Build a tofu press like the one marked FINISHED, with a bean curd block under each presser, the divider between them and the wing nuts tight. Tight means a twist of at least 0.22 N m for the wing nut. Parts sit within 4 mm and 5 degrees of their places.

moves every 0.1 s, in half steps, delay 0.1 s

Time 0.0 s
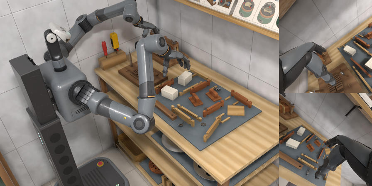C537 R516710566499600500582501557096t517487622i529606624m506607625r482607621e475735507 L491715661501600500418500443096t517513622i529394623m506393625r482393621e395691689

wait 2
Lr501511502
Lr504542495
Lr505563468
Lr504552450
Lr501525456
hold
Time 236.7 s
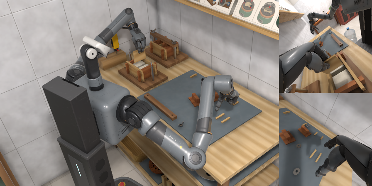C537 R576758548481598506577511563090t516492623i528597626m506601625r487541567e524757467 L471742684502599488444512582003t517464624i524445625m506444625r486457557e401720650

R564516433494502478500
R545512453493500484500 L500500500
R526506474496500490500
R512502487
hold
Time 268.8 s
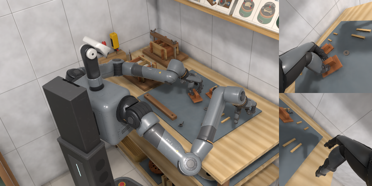C537 R593762532499600500578501562090t516492623i528597626m506601625r487541567e519757461 L547772601501600501405502470013t516469623i525441625m506440624r487458557e440737629

L478450523500512500500
L469428535500516500500
L460410546500518500500
L454400550499522502500e457454541
L450398553499524502500
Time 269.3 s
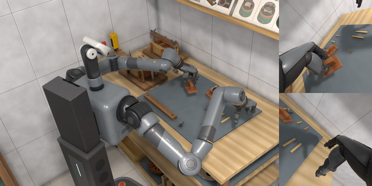C537 R593762532499600500578501562090t516492623i528597626m506601625r487541567e519757461 L540757609502600501402502481012t516469623i525441625m506440624r486457556e433731637

L446404558500526500500
L441422565500530500500
L434444572499532502500
L423470583499536502500
L417488592499540502500
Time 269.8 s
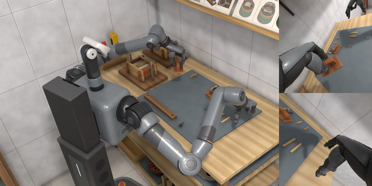C537 R593762532499600500578501562090t516492623i528597626m506601625r487541567e519757461 L524734625502600501400502508012t516469623i525441625m506440624r486457556e419723646

L414496595500542500500
L412500594500542500500
L412504594499542502500
L414510595501542503500
L417520593501542503500
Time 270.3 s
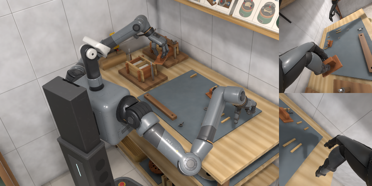C537 R593762532499600500578501562090t516492623i528597626m506601625r487541567e519757461 L501733649503600501410502545012t516469623i525441625m506440624r486457556e400725650

L418530590499542502500
L424540581499538502500
L432550572499532502500e483506500
L450552553499524502500e489504500
L469550535501516503500
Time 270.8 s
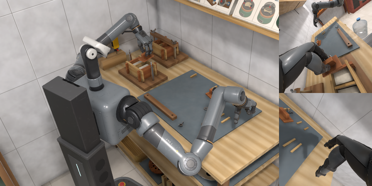C537 R593762532499600500578501562090t516492623i528597626m506601625r487541567e519757461 L479742672504600500432502573012t516469623i525441625m506440624r486457556e394727651

L485538516
L496524505
L498510499500500500500
hold
L500500500
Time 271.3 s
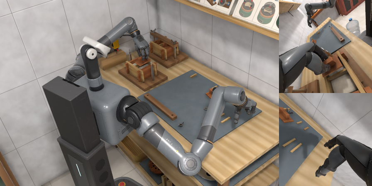C537 R593762532499600500578501562090t516492623i528597626m506601625r487541567e519757461 L475750676503600500438502578012t516469623i525441625m506440624r486457556e392729650

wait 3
L500500500
L500502500499502502500
L500506500
L500510500497502501500
L501516498497502501500
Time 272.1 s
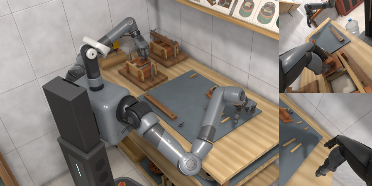C537 R593762532499600500578501562090t516492623i528597626m506601625r487541567e519757461 L475751676502600500438501579012t516469623i525441625m506440624r486457556e393730650

L501520498497502501500
L500524500
L500526500
L500524500
L500520500
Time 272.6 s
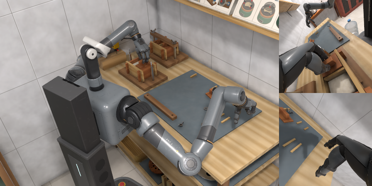C537 R593762532499600500578501562090t516492623i528597626m506601625r487541567e519757461 L475757676502600498439502579012t516469623i525441625m506440624r486457556e393732650

L500514500
L500508500
hold
hold
L500500500
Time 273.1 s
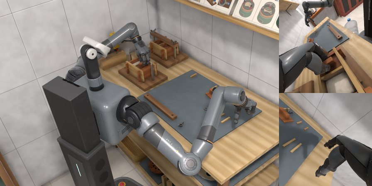C537 R593762532499600500578501562090t516492623i528597626m506601625r487541567e519757461 L475761676502600498439502579012t516469623i525441625m506440624r486457556e393734649

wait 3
Lt502490497i500506498m500504498
Lt500499500i500501500m500501500
Lt500501500i500499500m500499500
Lt500501500i500498500m500498500
Lt500502500i500498500m500498500
Lt500502500i500497500m500497500
Lt500504500i501494500m500495500r500501504
Lt500502500r500502506
Lr500502507
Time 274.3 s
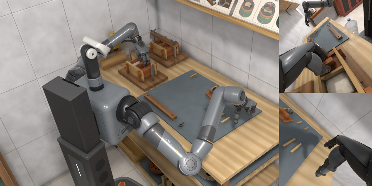C537 R593762532499600500578501562090t516492623i528597626m506601625r487541567e519757461 L475761676502600498439502579021t516473624i525436625m506435625r487458557e393734649

Lr500501505
L500498500r500500504
L498492499r500500503
L501476498t501499500
L505456498500498500500
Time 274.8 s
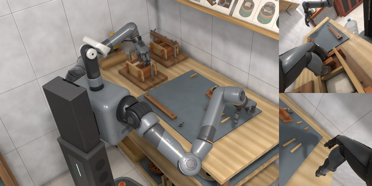C537 R593762532499600500578501562090t516492623i528597626m506601625r487541567e519757461 L475760676501600498439502579026t516475624i525432625m506433625r487460566e393733649

L516438493500490500500
L529428488500480500500
L545438484502468501500t500503500i500497499m500497500
L561464477502458501500
L564496474500456500500e504500500
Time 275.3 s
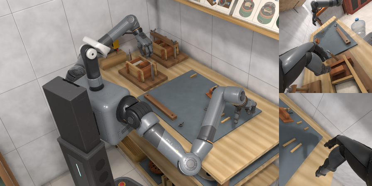C537 R593762532499600500578501562090t516492623i528597626m506601625r487541567e519757461 L482744674501600499428502570026t517474624i525432625m506432625r487460567e396728650

L559524477501460498500i500499500
L544538483501470498500
L526536489501480498500
L513524495501490498500
L503512497
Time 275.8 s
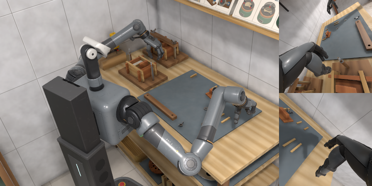C537 R593762532499600500578501562090t516492623i528597626m506601625r487541567e519757461 L495749669502600500410502543030t517477624i526429624m506430625r487460567e397730650

L500504500
hold
hold
hold
B500500496
B499500483
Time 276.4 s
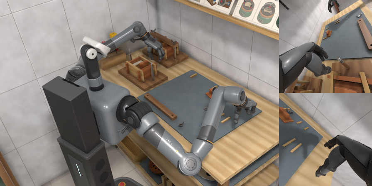C537 R593762532499600500578501562090t516492623i528597626m506601625r487541567e519757461 L496751669502600500409502542030t517477624i526429624m506430625r487460567e397731650

L501500498 B499500464
R500500494 B498500447
L504498495 B497500437
B497500436
B498500440
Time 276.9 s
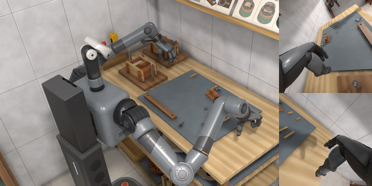C537 R591762507499600500586501550090t516492623i528597626m506601625r487541567e508757447 L515751656502600499416502555030t517477624i526429624m506430625r487460567e414731651

L499500502 B498500450
B499500466
L497500501 B500500485
R500498504 L496500505
R500498506
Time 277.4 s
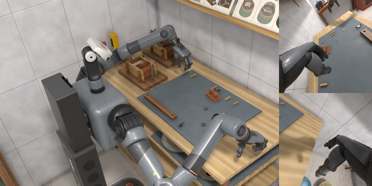C537 R585762478499600501593501536090t516492623i528597626m506601625r487541567e494758433 L534750637502600500426502568031t517477624i526429624m506430625r487460567e434731649

hold
hold
hold
hold
hold
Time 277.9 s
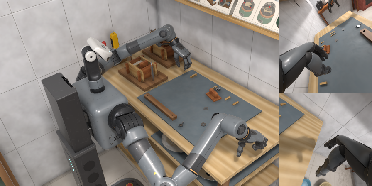C537 R585762480499600501593501536090t516492623i528597626m506601625r487541567e495757434 L533751639502600499426502567031t517477624i526429624m506430625r487460567e433731650

L506502496500494500500
L516504487500486500500
L530506473500476500500
L543510463500464500500
L555514455502454501500
